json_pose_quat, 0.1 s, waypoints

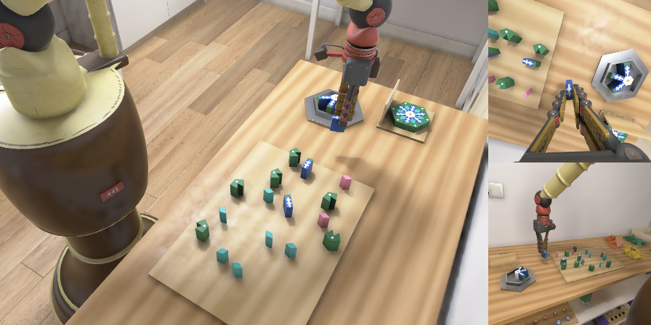R 497 503 118, 1 -1 -100, -57 82 -1, 13. Camera 855 -209 773, -47 48 -74, 71 70 1
{"arm": {"position": [0.497, 0.503, 0.118], "rotation": [0.002, -0.297, 0.955, -0.006], "gripper": 0.013}}

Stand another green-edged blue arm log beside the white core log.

{"arm": {"position": [0.479, 0.540, 0.118], "rotation": [0.003, -0.317, 0.948, -0.002], "gripper": 0.000}}
